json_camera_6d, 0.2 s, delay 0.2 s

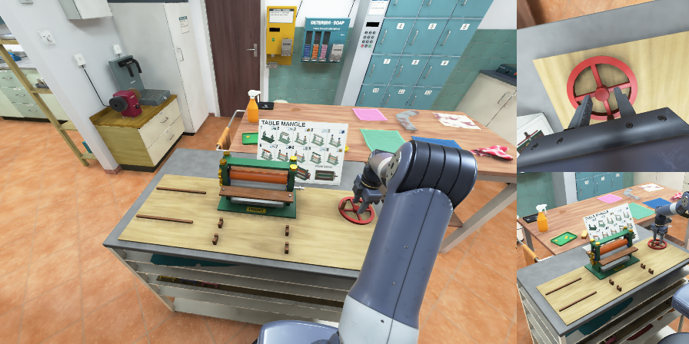R 398 134 785, 0 75 66, 0 66 -75, 42. Base. Camera 662, 0 -75 -66
{"arm": {"position": [0.398, 0.134, 0.785], "rotation": [1.000, 0.004, -0.001, -0.004, 0.658, -0.753], "gripper": 0.042}, "base": [0.000, 0.000, 0.000]}

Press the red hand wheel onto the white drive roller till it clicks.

{"arm": {"position": [0.399, 0.143, 0.793], "rotation": [1.000, 0.003, -0.002, -0.003, 0.660, -0.752], "gripper": 0.042}, "base": [0.000, 0.000, 0.000]}
